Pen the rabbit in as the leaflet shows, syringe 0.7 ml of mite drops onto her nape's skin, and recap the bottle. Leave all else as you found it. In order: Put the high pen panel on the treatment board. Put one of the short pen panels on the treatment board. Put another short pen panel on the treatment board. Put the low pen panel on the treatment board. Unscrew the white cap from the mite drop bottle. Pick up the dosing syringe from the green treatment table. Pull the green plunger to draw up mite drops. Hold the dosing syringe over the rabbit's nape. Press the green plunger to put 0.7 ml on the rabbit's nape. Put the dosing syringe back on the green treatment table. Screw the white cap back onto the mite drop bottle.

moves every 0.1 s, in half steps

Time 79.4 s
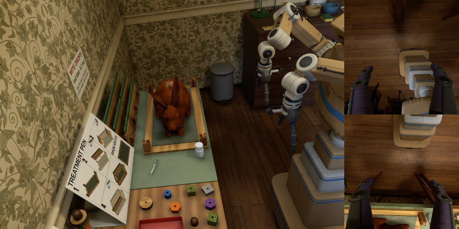C538 R591708532500600500503500400126t500426646i500574647e625629575 L592701449500600500497500600126t500575646i500426647e637624416

R502498501 L502498501
R502496501 L503496502
R503490502e494500499 L504488500e496496503
R504480500e491494500 L504480500e495488502
R503470499e489486499 L502472501e495480502
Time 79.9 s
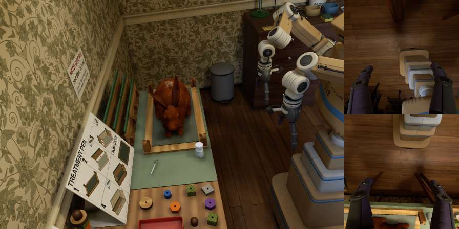C538 R591707532500600500503500400126t500426646i500574647e624629576 L592699449500600500497500600126t500575646i500426647e637623415

R502464501e490480497 L502464501e494472503
R502458501e492472498 L502456501e495466504
R503450502e495466497 L502448501e497458505
R504442500e497462494 L503442502e500456509
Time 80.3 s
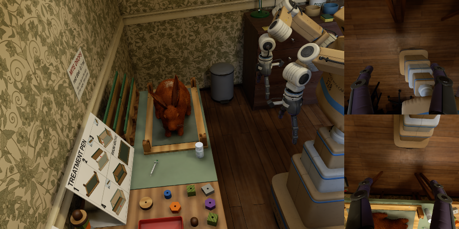C538 R591698532500600500503500400126t500426646i500574647e623623576 L592691449500600500497500600126t500575646i500426647e637616416

R504446500e497464494 L504446500e500458509
R503450499e497464494 L503450499e499460506
R502456501e496466495 L502458501e495462504
R502456501e496464495 L502456501e495460504
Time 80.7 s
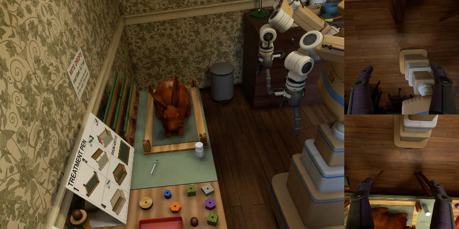C538 R591688532500600500503500400126t500426646i500574647e623615575 L592681449500600500497500600126t500575646i500426647e637607416

R502454501e497462496 L503452502e495458504
R502452501e497460496 L503450502e497458505
R504450500e498460495 L503450502e497458505
R504454500e497460496 L503456499e495460504
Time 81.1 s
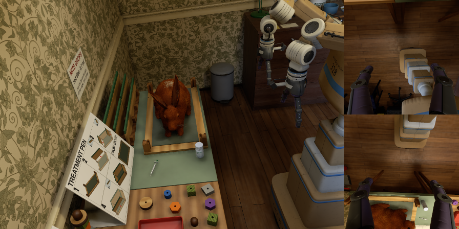C538 R591679532500600500503500400126t500426646i500574647e623606575 L592671449500600500497500600126t500575646i500426647e637598417

R504454500e499458497 L503454499e496460503
R502452501e500456496 L503452499e497458505
R502454501e500458496 L503452502e497458505
R502454501e499458497 L503454502e495460504
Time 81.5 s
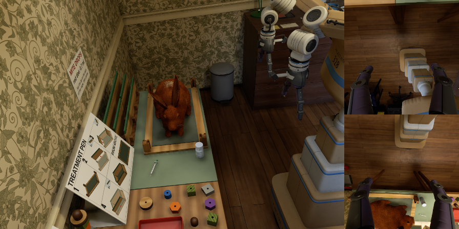C538 R591670532500600500503500400126t500426646i500574647e623597575 L592662449500600500497500600126t500575646i500426647e637589417

R503454502e499458497 L502454501e495460504
R503454502e499458497 L502454501e495460504
R504454500e500458496 L503454499e495460504
R503452499e500456496 L504452500e495458504
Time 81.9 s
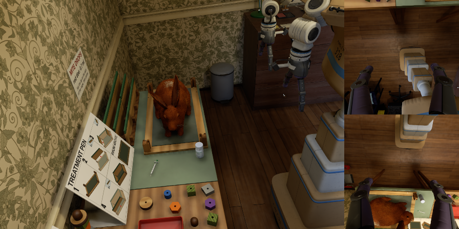C538 R591661532500600500503500400126t500426646i500574647e623588575 L592653449500600500497500600126t500575646i500426647e637580417

R503452499e500456496 L503452502e495458504
R503454502e497458496 L503454502e495460504
R503454502e499458497 L502454501e495460504
R503456502e497460496 L503456499e495460504
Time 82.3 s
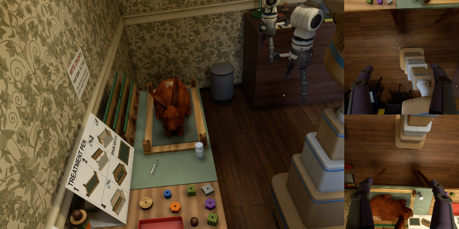C538 R591651532500600500503500400126t500426646i500574647e623579574 L592644449500600500497500600126t500575646i500426647e637572417

R503456502e497460496 L504456500e495460504
R503452499e500456496 L503452502e495460504
R503452499e500456496 L503452502e495460504
R503452502e500456496 L503452502e495460504
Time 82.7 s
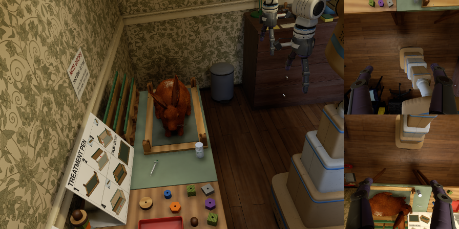C538 R590642532500600500503500400126t500426646i500574647e624570574 L592635449500600500497500600126t500575646i500426647e636563417

R503456502e497460496 L504456500e494462503
R503458502e497460498 L503458502e492464502
R504466500e494464499 L502466501e489466499
R503474502e494472499 L503474499e489476499
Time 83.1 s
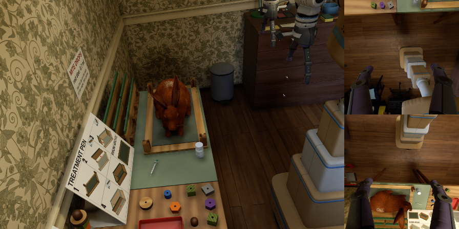C538 R591634532500600500503500400126t500426646i500574647e623561575 L592627449500600500497500600126t500575646i500426647e635555416

R502484501e497486498 L504484500e493488501
Le494498503
hold
hold
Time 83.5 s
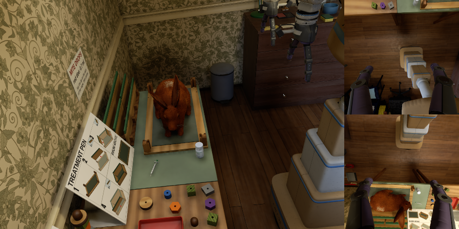C538 R590633532500600500503500400126t500426646i500574647e623559575 L592625449500600500497500600126t500575646i500426647e635553415

Rt500501500i500499500 L502496501502498501500
R502500505497498501500t500512500i500488500 L499502506505490498500
R500504509495496502500e501500514 L492510514512480495500e493508501
R498508512495494502500t500510499i500489499e502500522 L486518522520466493500e490514492
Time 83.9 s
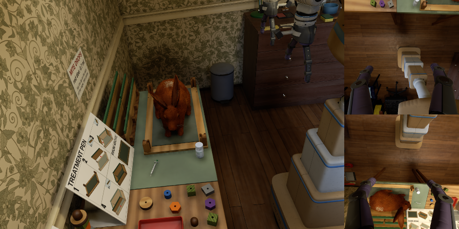C538 R590633532500600498504498400112t500435647i500564647e623559577 L591626451502600504490496599126t500575646i500426647e634554415

R497508514492494502500t500507499i500490499e501502523 L482522529526454489500e488522480
R494510515490494501500t500506500i500489500e500506530 L478530536534440484500e476542469
R492512518490492501500t500506500i500488500e500508532 L475536541538432477500e466562463
R491516520489490503500t500506500i500488500e502508538 L471540544540424465500e459580463
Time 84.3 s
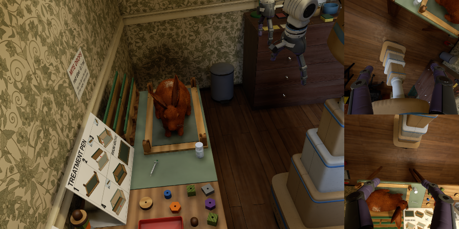C538 R588636535499600493509493401091t500444646i500551647e623560583 L586632458507596526452480585126t500575646i500426647e630561409

R491518525489488503500t500507500i500488500e500512541 L473540544540418456500
R489518528488488505500t500508500i500488500e500516546 L478536540536420447500
R490520534488486505500t500508500i500488500 L484534537531420440500
R493522537491484504500t500508500i500488500 L491528532526424432500
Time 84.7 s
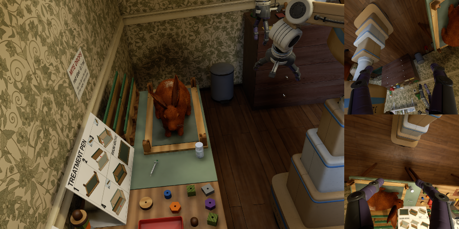C538 R585640540497599485518485403068t500453646i500537647e624563593 L581640467516582556409490540126t500575646i500426647e623579404

R497518539493484505500t500508500i500488500 L497522526521430429500
R503514540499486506500t500508500i500488500 L502520517520432427500
R509512542503486506500t500512500i500490500 L505518512519432424500
R515510538505486507500t500512500i500495500 L504516505521434425500
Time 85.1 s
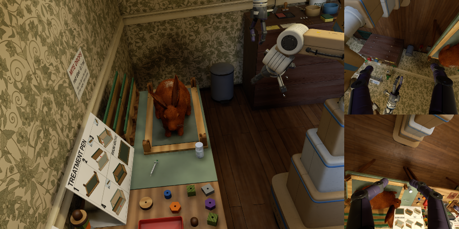C538 R585644549496598482529484406044t500464646i500524647e626565601 L580644472521562575408538494126t500575646i500426647e620595400

R522510535503486506500t500512500i500496500 L504516500523436426500
R524512531498488508500t500509500i500499500 L503518499528436424500
R524516531493490508500t500510497i500482494 L501518498531436423500
R523516533491490504500t500504500i500499500 L498518499534440423500
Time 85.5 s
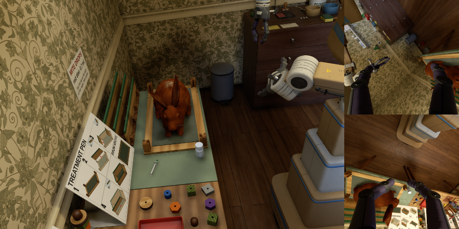C538 R589647555492598481538485409024t500477645i500518646e630568610 L579648472510538592449581471126t500575646i500426647e627617390

R522516535492488502500t500511496i500484494 L497518501536442422500
R518512537496488503500t500500502i500508503 L497520501538444423500
R520506538502486501500i500507502 L496520500539446421500
R520500538507486499500 L496518503540448419500
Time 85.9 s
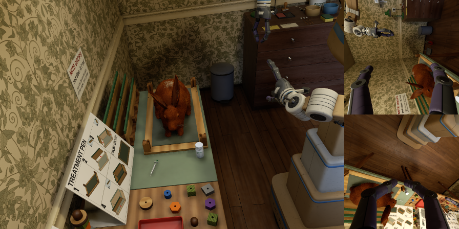C538 R592650563492597477547483413017t500481646i500515646e635572619 L577652472486516598511598486126t500575646i500426647e642639386

R520498538511488497500 L500518504538450418500
R520496538514488496500t500499500 L503514506537450417500
R520494538515488497500 L504512505535448416500
R519492536515490497500e506480490 L508510507532446417500
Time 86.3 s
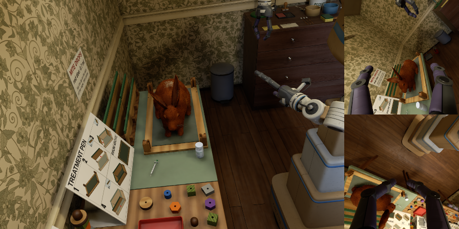C538 R596650571495599485554489416023t500479646i500519646e637571620 L576655472458508590562575522126t500575646i500426647e658655388

R517492532515490497500 L510508508529446420500e549538518
R514492528514492496500 L512504507527446423500
R512494523511492497500 L512502507523448433500
R512494520511494497500 L512502507521452441500
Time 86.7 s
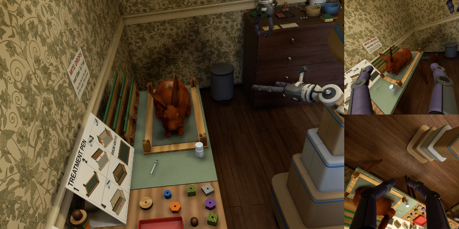C538 R599649577498600493559495419024t500479646i500519646e638567619 L577657473435522572575528559126t500575646i500426647e666661392

R513494518510494499500 L510500506516460451500e482516533
R510494515510496499500 L508500502511470463500
R509496512507496499500 L506498501508478473500
R505496507 L503498502504488484500
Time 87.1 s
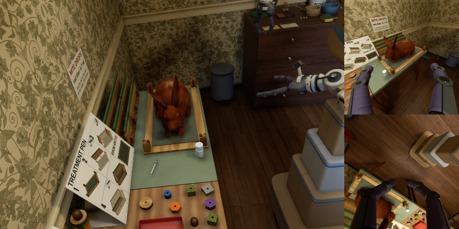C538 R600648581499600499562500421024t500479646i500519646e638566618 L578658474427536559564502577126t500575646i500426647e662663397

R503496502 L503498499
L503498499
hold
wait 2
R505496498 L503496499
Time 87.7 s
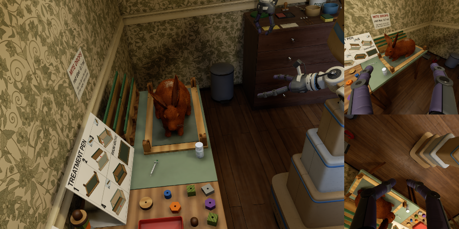C538 R600648581499600500562500421024t500479646i500519646e638566618 L578658474427537558562500578126t500575646i500426647e661663397

L505496498
hold
hold
hold
hold
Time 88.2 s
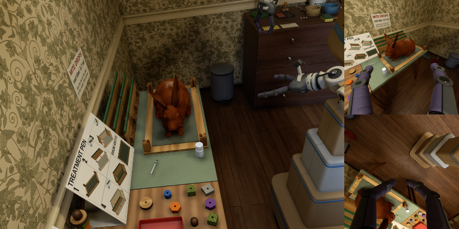C538 R601648581499600500562500421024t500479646i500519646e638566618 L579658474427537558562500578126t500575646i500426647e661662397

B502499502
B506497504
B511494507
B515492511
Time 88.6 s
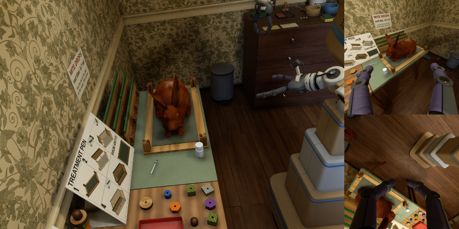C538 R597648581499600500563500422024t500479646i500519646e635566619 L576658473427537557561500579126t500575646i500426647e659662398

L499498502 B519490514
B523488517
B527486520
B531484523
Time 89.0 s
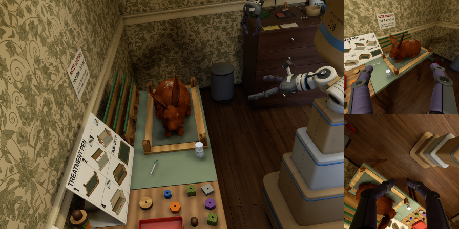C538 R583648581499600500567500426024t500479646i500519646e620566620 L568658473424537553557500582126t500575646i500426647e655662401

B536482525
B539481528
B541480530
B544478532
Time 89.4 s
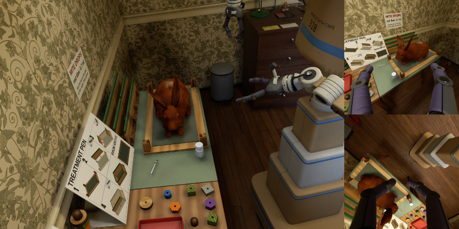C538 R560648579500600500573500431024t500479646i500519646e595566621 L554658470420537547550500586126t500575646i500426647e647662406

B546477533
B548476534
B549475535
B550475536
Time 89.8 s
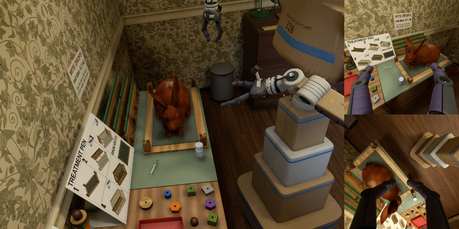C538 R533648575500600500579500439024t500479646i500519646e565566621 L538658466416537539542500591126t500575646i500426647e637662411

B551475537
B553475537
B551475536
B551475536
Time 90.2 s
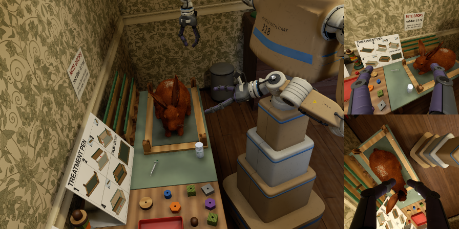C538 R504648568500600500585500447024t500479646i500519646e532566616 L521658460412537529532500595126t500575646i500426647e626662415

B549476536
R504496500 B547477534
B547477533
B544478532
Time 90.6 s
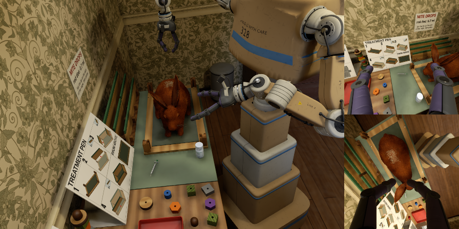C538 R480648558500600499590500456024t500479646i500519646e501566609 L506658452410537521523500597126t500575646i500426647e615662418

B541479530
B538480528
B535482525
B532484523
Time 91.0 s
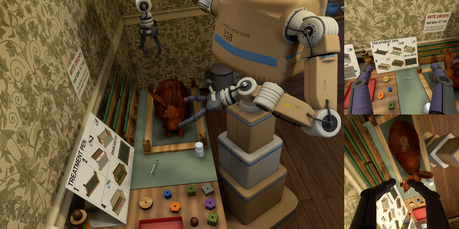C538 R460648549500600499593500463024t500479646i500519646e477566602 L495658446408537514515500599126t500575646i500426647e605662420

B527487519
B524488517
B519490514
B515492511
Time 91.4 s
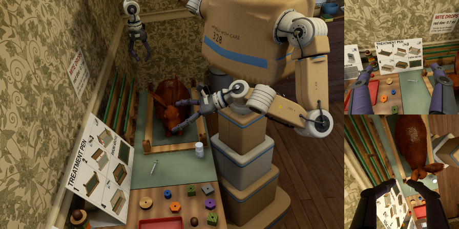C538 R449648543500600500594500467024t500479646i500519646e462566595 L488658441408537510510500599126t500575646i500426647e599662420

B510495507
B505497504
hold
hold
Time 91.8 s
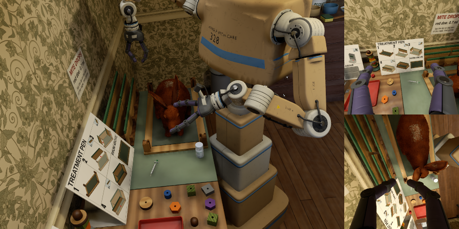C538 R447648542500600499595500468024t500479646i500519646e458566594 L487658440408537509509500600126t500575646i500426647e598662421

hold
hold
hold
hold
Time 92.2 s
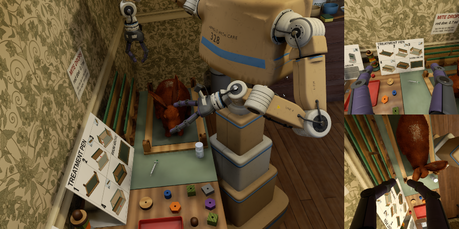C538 R447648542500600500595500468024t500479646i500519646e458566593 L487658440408537509509500600126t500575646i500426647e598662421

hold
hold
R483514511500496500500
R460532523500492500500
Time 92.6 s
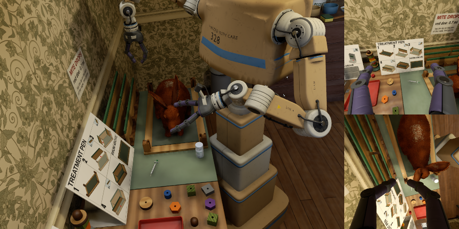C538 R444650543500600500595500470024t500479646i500520646e458566594 L487658440408537509509500600126t500575646i500426647e598662421

R436548538500486500500
R422558546500484500500
R417564550501482503500
R415566551501482503500
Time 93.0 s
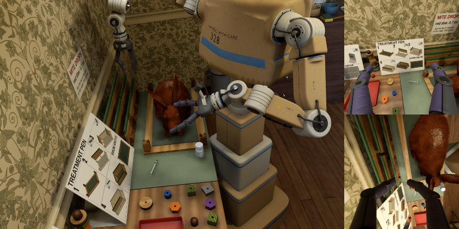C538 R428663552501600500598499481024t500479646i500520646e454574596 L487658440408537509509500600126t500575646i500426647e598662421

R416564549501482503500e480550496
R416564547501482503500e478558490
R416566549501482503500e477562480
R416566547501482503500e479562472
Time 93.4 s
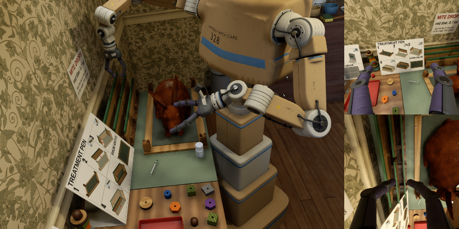C538 R410676562501600500600499493024t500479646i500520646e450585594 L487658440408537509509500600126t500575646i500426647e598662421

R421568543500482504500e479568456
R430568535500486504500e482574449
R444574522501490503500e485582432
R460578510e492584424 Le501498503
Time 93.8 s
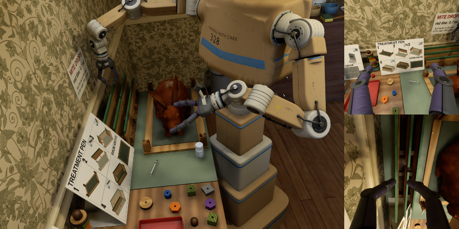C538 R397692568501600500600499502024t500479646i500520646e446600584 L487658440408537509509500600126t500575646i500426647e597663420

R474576502e501580425
R482564499e508578431
R493536496e506552456
Re505526478
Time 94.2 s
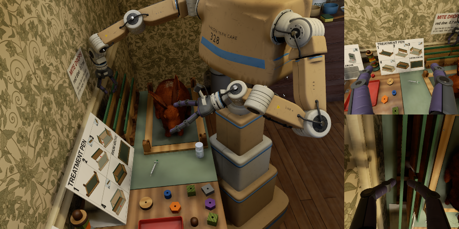C538 R393703568500600501600500503024t500479646i500520646e447614572 L487658440408537509509500600126t500575646i500426647e598662421

R504498497
R504498500499500502500
hold
hold
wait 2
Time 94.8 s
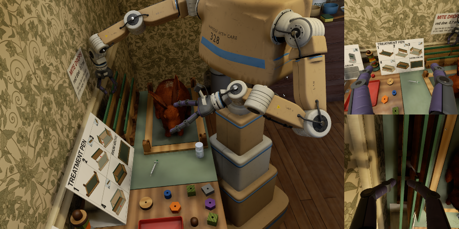C538 R392703568500600500600500503024t500479646i500520646e447615572 L487658440408537509509500600126t500575646i500426647e598662421

R507494499
R510494499
hold
R509494500
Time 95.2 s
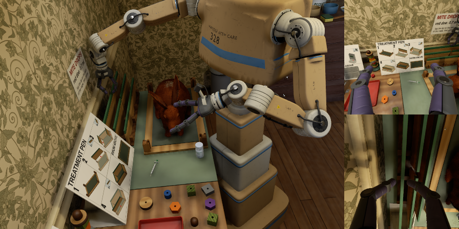C538 R393703568500600500600500503024t500479646i500520646e447614572 L487658440408537509509500600126t500575646i500426647e598662421

hold
hold
R506510501t500506500i500495500
R506524501
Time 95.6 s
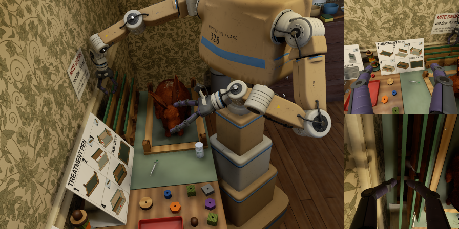C538 R393705568500600500600500503019t500482646i500518647e447614572 L487658440408537509509500600126t500575646i500426647e598662421

R509530500t500506500
R507528499t500506500i500495500
R506530501t500506500i500495500
R506528501t500506500i500495500
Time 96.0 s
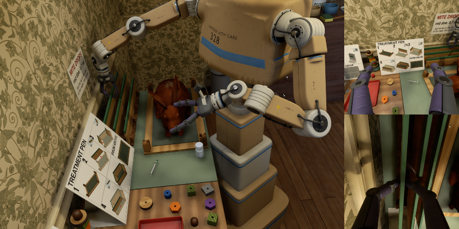C538 R393712568500600500600500503007t500489647i500513647e449621570 L487658440408537509509500600126t500575646i500426647e598662421

R506516501i500499500
Rt500511494i500483492
Rt500521487i500467480
Rt500529480i500457469
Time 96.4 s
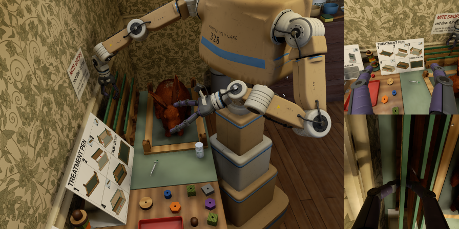C538 R393713568500600500600500503003t500492645i500511646e449623569 L487658440408537509509500600126t500575646i500426647e598662421

Rt500528482
R506488501
R504460500i500459471
R504426500
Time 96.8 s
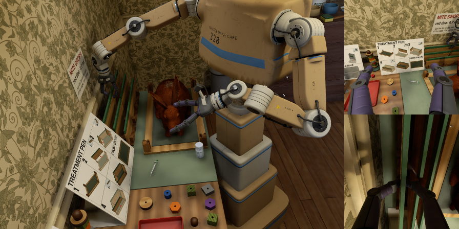C538 R393710568500600500600500503002t500492645i500511646e449621570 L487658440408537509509500600126t500575646i500426647e598662421

R507396499
R509378500
R509368500
R512370500
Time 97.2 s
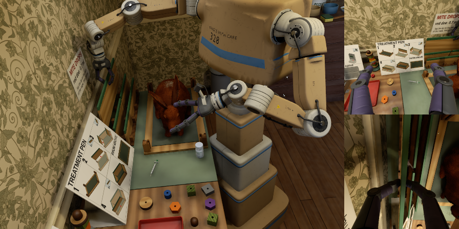C538 R393687568499600500600501503002t500492645i500511646e446604578 L487658440408537509509500600126t500575646i500426647e598662421

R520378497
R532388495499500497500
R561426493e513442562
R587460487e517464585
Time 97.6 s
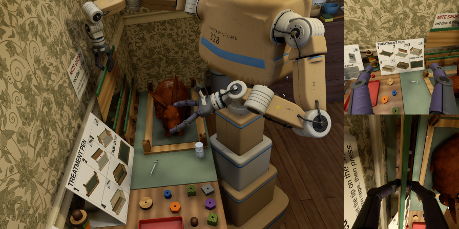C538 R400669567500600500600500503002t500492645i500511646e448589587 L487658440408537509509500600126t500575646i500426647e598662421

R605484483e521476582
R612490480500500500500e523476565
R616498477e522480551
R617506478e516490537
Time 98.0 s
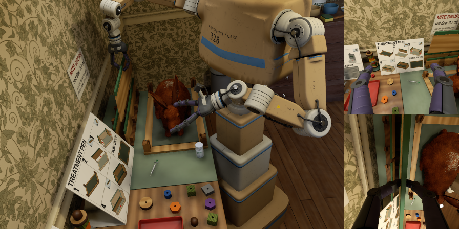C538 R422669563498600500600502503002t500492645i500511646e453585603 L487658440408537509509500600126t500575646i500426647e598662421

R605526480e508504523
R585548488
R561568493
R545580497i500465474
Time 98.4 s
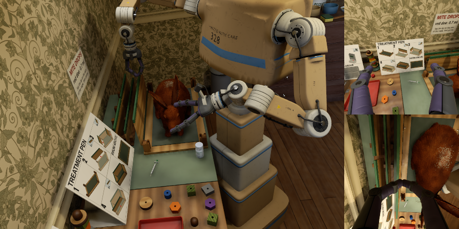C538 R437680560499600500600501503000t500496643i500506644e453588607 L487658440408537509509500600126t500575646i500426647e598662421

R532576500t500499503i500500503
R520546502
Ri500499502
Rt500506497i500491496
